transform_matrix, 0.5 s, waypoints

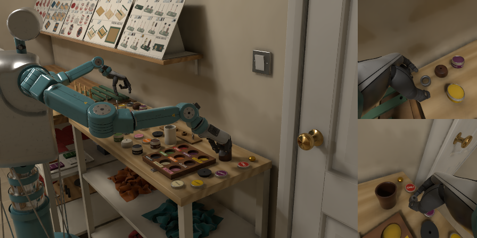R 599 -624 70, 35 25 -90, 51 -86 -4, 9, tips 15 30 124, 15 63 126, 6 44 66. L 655 326 84, -1 -39 -92, -100 0 1, 42, tips 15 -7 124, 15 -86 125, 6 -43 74. Base. Camera -211 -1596 656, 51 79 -34, 83 -55 -4
right matrix: 0.784 0.512 0.351 0.599 0.447 -0.858 0.253 -0.624 0.431 -0.042 -0.902 0.070; gripper: 0.009; thumb: 0.015 0.030 0.124; index: 0.015 0.063 0.126; middle: 0.006 0.044 0.066
left matrix: 0.002 -1.000 -0.007 0.655 -0.920 0.001 -0.393 0.326 0.393 0.007 -0.920 0.084; gripper: 0.042; thumb: 0.015 -0.007 0.124; index: 0.015 -0.086 0.125; middle: 0.006 -0.043 0.074
base: 0.000 0.000 0.000

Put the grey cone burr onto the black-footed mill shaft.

right matrix: 0.676 0.678 0.288 0.570 0.597 -0.733 0.325 -0.516 0.432 -0.047 -0.901 0.117; gripper: 0.000; thumb: 0.016 0.043 0.120; index: 0.017 0.049 0.122; middle: 0.006 0.045 0.063
left matrix: 0.002 -1.000 -0.007 0.654 -0.920 0.001 -0.392 0.326 0.392 0.007 -0.920 0.083; middle: 0.006 -0.043 0.075
